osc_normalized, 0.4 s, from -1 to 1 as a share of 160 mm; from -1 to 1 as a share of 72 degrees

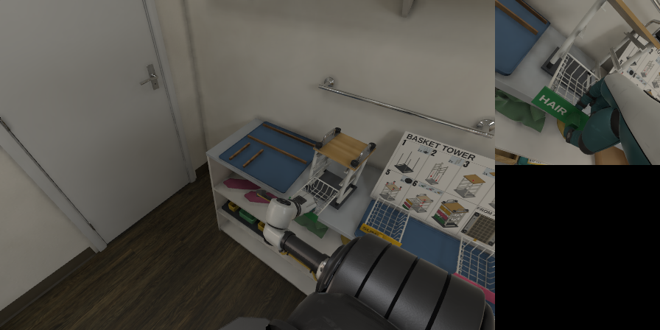R 291 -559 74, -1 -31 -95, 4 -95 31, 12, tips 16 28 124, 16 65 125, 7 45 63, -10 43 56, -22 41 51. Base. Head -43 43. Camera 50 -62 786, 54 -50 -68, -68 -73 0

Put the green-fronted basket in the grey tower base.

[0.004, -0.107, -0.018, 0.008, 0.000, 0.001, 1.00, 0.000, 0.000, 0.000, 0.000, 0.000, 0.000, 0.000, 0.000, 0.000, 0.000, 0.000, 0.000, 0.000, 0.000, 0.000, 0.000, 0.000, 0.000, 0.000, 0.000]
